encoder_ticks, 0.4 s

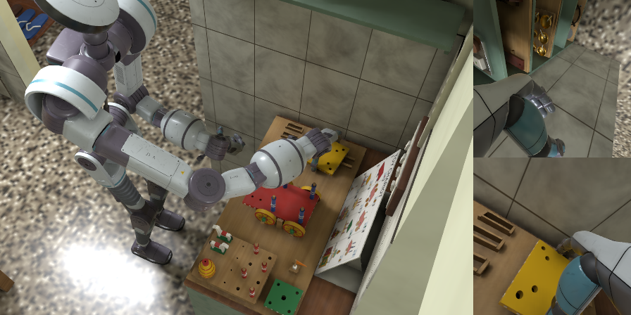R joints 77 9 -86 62 82 -43 -27, 764 194 871, 8 -1 -100, 28 96 1, 119, tips 22 -20 148, 30 137 149, 6 136 151. L joints -4 2 -17 107 132 100 156, 332 275 711, -44 83 -34, -71 -9 70, 56, tips 22 -19 153, 30 -96 155, 6 -96 154. Torso joints 556. Base. Camera 834 -949 2585, -19 50 -84, 95 31 -3
2920,2151,1069,2757,2980,1555,1736,119,22,-20,148,30,137,149,6,136,151,2003,2076,1858,3261,3554,3180,3826,56,22,-19,153,30,-96,155,6,-96,154,556,0,0,2048

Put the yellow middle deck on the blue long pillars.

2926,2156,1070,2769,2977,1549,1746,119,22,-10,151,30,126,153,6,131,153,2003,2076,1857,3262,3554,3181,3826,56,22,-20,153,30,-96,155,6,-96,154,556,0,0,2048
